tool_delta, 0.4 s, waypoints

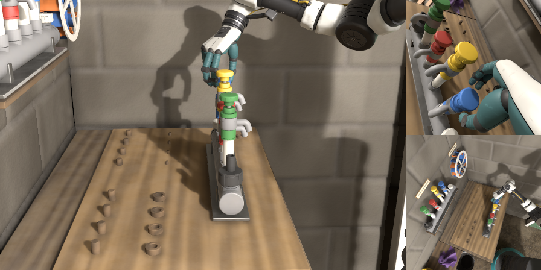R 49 308 1318, -2 100 -1, -68 -2 -73, 52, tips 15 13 124, 24 80 125, 6 80 125, -10 40 63, -22 40 56. Base. Camera 552, 0 33 94, 100 0 0

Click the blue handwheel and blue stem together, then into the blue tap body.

R500496476501500500517t500492500i499509500m500509500r500500502l501499503 B500500500
